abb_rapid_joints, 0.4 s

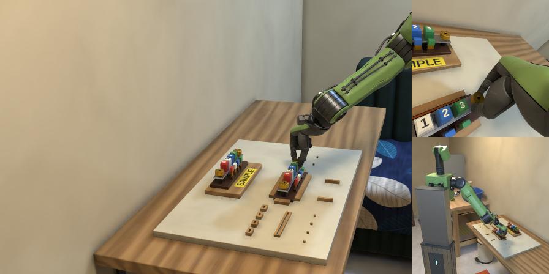R joints -25 42 97 -79 118, 268 -513 889, 11 -6 -99, -17 -98 4, 10, tips 15 29 124, 15 63 126, 6 45 63, -11 43 56. Torso joints 886. Base. Camera 1132 647 1491, -42 -84 -34, -89 46 -5
MoveAbsJ [-25.0,42.3,96.8,-78.8,118.2], vmax, fine, tool0;
g_MoveTo 9.6;
Set_thumb [14.7,29.4,124.2];
Set_index [15.1,62.9,125.6];
Set_middle [6.2,45.1,62.5];
Set_ring [-10.7,42.6,55.7];
Set_torso [885.8];
Set_base [0.0,0.0,0.0];

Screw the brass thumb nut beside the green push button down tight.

MoveAbsJ [-23.4,41.4,96.3,-82.0,121.1], vmax, fine, tool0;
g_MoveTo 0.0;
Set_thumb [17.4,36.1,122.7];
Set_index [16.1,56.5,124.2];
Set_middle [6.1,44.9,63.2];
Set_ring [-10.7,43.6,55.7];
Set_base [0.1,0.0,0.0];
